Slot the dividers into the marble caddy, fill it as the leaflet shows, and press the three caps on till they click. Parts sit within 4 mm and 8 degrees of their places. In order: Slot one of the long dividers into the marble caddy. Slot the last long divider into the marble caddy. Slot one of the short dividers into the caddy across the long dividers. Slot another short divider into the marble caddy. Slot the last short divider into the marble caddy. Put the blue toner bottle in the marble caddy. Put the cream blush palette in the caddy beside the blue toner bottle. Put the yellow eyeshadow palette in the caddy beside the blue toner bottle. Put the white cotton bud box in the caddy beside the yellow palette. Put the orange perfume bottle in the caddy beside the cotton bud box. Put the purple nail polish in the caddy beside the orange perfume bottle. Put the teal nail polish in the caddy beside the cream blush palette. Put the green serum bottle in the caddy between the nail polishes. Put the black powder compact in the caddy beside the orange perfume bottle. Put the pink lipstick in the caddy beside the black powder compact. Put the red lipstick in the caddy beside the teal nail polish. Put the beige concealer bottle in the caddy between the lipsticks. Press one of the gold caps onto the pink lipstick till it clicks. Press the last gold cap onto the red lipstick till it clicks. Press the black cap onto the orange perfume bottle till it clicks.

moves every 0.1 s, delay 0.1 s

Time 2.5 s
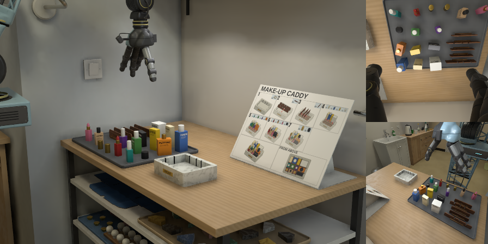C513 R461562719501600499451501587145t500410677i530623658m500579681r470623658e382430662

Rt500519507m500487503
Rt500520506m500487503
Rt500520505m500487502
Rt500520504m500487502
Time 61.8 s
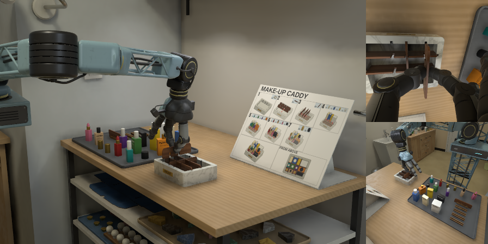C513 R493615644492597523445477580000t500488676i530603673m500510677r470596676e418531545

R500503497507500499500
R500503499504499499500
R500501499502498499500
R500501499500497500500
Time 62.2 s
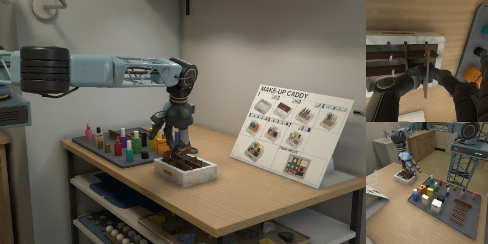C513 R493616643493596529443473578000t500488676i530603673m500510677r470596676e415537542

R501501499499497500500
R501502501496499501500
R500502503494501503500
R500503503494501504500
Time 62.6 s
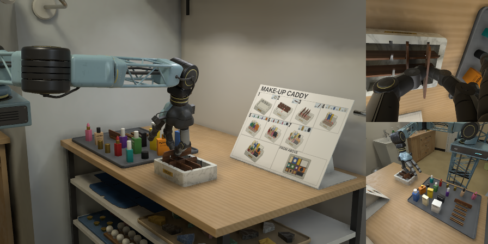C513 R493617643492596525442474577000t500488676i530603673m500510677r470596676e418534545

R500502502496501503500
R500500500498502502500
R500500500499503501500
R501501500499503500500
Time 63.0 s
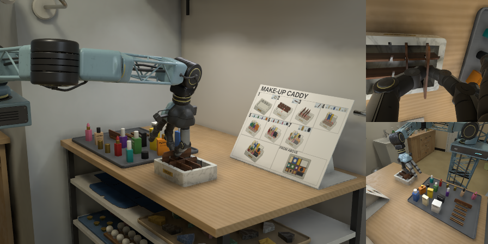C513 R493617643488597521445476580000t500488676i530603673m500510677r470596676e421532547

R500500500498503499500
R499500501497501498500e501497501
R499501503495499497500
R499502503495498497500
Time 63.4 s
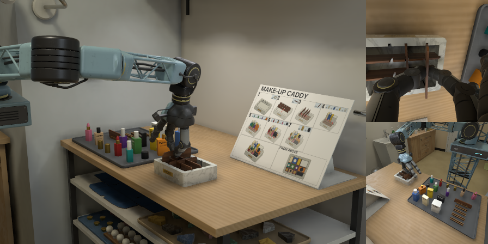C513 R493618644490598518447480582000t500488676i530603673m500510677r470596676e422530549

R498501503495498497500
R499500502
hold
hold
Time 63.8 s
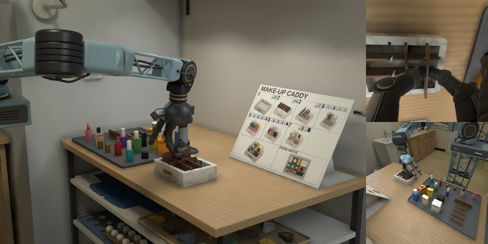C513 R493618644493599512444486582000t500488676i530603673m500510677r470596676e423528550

R500505500
R500510500
R500511500
R499509500e501508500
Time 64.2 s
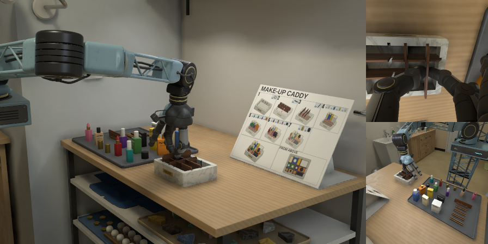C513 R493622644493599512444486582000t500488676i530603673m500510677r470596676e423529550

R500506500
R500504500
R500502500
R500501500
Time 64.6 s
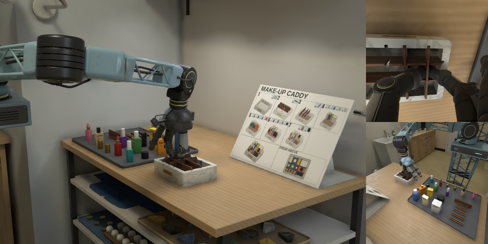C513 R493623644493599512444486582000t500488676i530603673m500510677r470596676e423531550

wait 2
Rt500507497m500491497
Rt500501500m500499500
Rt500499500m500501500
hold
Rt500499499m500500499
Rt500499499m500500499
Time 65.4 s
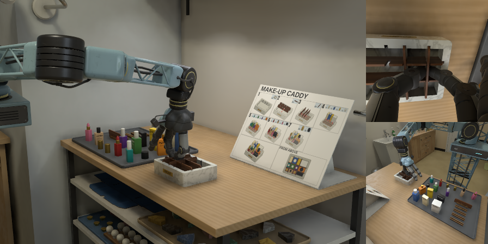C513 R493624644493599512444486582002t500486676i530603673m500512678r470596676e423531550

Rt500498499m500501499
Rt500498500m500502500
Rt500498500m500501500
hold
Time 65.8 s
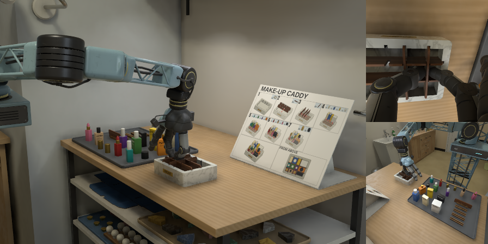C513 R493624644493599512444486582005t500485675i530603673m500513677r470596676e423531550

Rt500498501m500499500
Rt500498501
hold
R500496500t500497501
R500488500
R498478503500502500500t500498500i500503498m500501500r500504498e498489500
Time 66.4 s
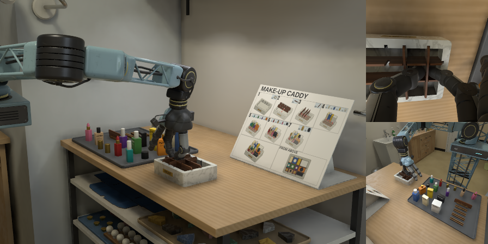C513 R493622644493599512444486582006t500483676i530603673m500513677r470596676e423529550

R494470508500505501500t500500499i500506496r500508496e498485501
R487469519500508501500i500511492m500502501r500516491e501479506
R479473534499512500500t500501500i500512492r500516490e505476511
R472481546499515500500i500512491r500516489e511479517
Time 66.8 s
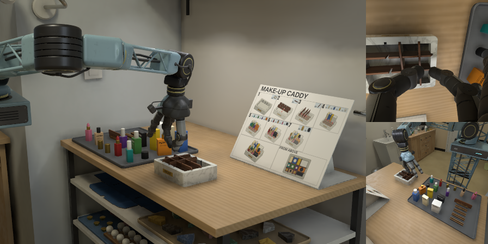C513 R487609653495599512455487588008t500483675i530613667m500514678r470609669e423521552

R468489552500518500500i500511491r500513490e514481520
R466495553500520500500r500509493e517482525
R466498553500521501500i500505495r500506495e519483528
R467499552500522501500r500504497e520484532
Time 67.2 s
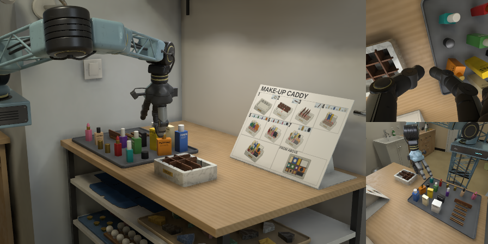C513 R475605673499599512479488597008t500483676i530623659m500514678r470621660e431512563

R469499550500523501500t500499500r500503498e521484536
R469499550500523500500e521483539
R469499550500523500500i500501500e521483543
R468499550500523501500e521486546
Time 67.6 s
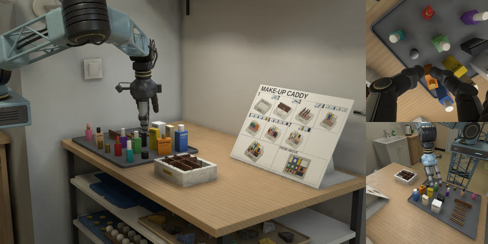C513 R462605696503599511513488598008t500483676i530624657m500514678r470625657e440504581

R469499550500523501500e520485551
R468499551500524500500e518485556
R467498552500523500500e516487559
R467498552500522501500e514489561
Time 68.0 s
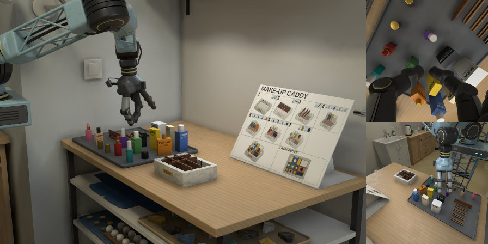C513 R448605718506599509548489587009t500482676i530625657m500514678r470625657e449497606

R469500552500521501500e512491563
R468503552500520500500e510496564
R469510549501517500500e507501562
R473517545501515500500e506507559
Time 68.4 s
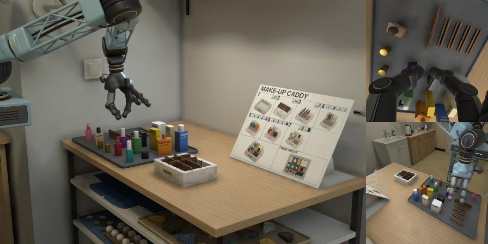C513 R434606741508599506572490568009t500482676i530625657m500514678r470625657e453495634

R480524533501512500500e505513548
R488529519500508500500e506517531
R494526508501504500500
R499519503501502500500
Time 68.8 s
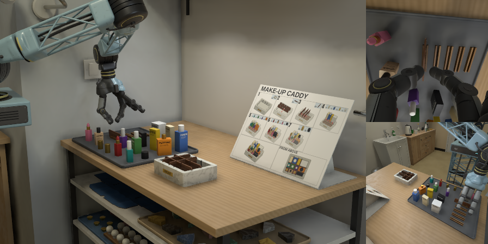C513 R427617753509600505582490556009t500482676i530625657m500514678r470625657e456501650

R500511500
hold
R500500499
hold
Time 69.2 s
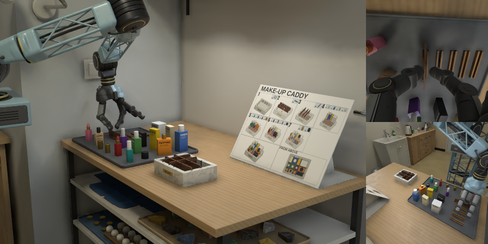C513 R426621753509599505583490555009t500482676i530625657m500514678r470625657e456502651

hold
R500502499
R500505498
R500506498500499500500
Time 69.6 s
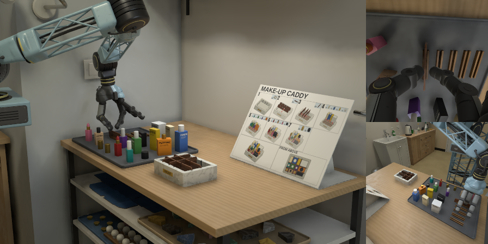C513 R427622753509599506583490555009t500482676i530625657m500514678r470625657e456502651

R500505499
R500506500
R500510500e503510502
R500510500
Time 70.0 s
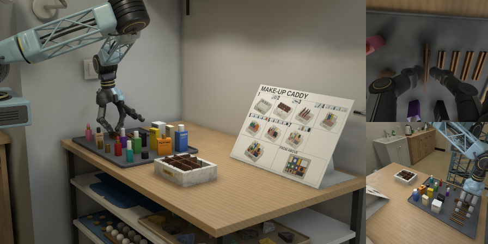C513 R427625753509599506582490556009t500482676i530625657m500514678r470625657e457505652

R500508500
hold
R500501500
hold
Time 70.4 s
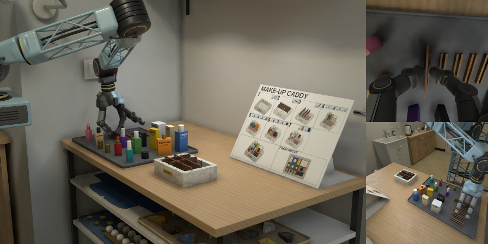C513 R427627753509599506582490556009t500482676i530625657m500514678r470625657e457506652

hold
Rt500501500m500499500
Rt500504500m500496500
Rt500505500m500495500
Rt500505500m500495500
Rt500505500m500495500
Rt500503499m500495498
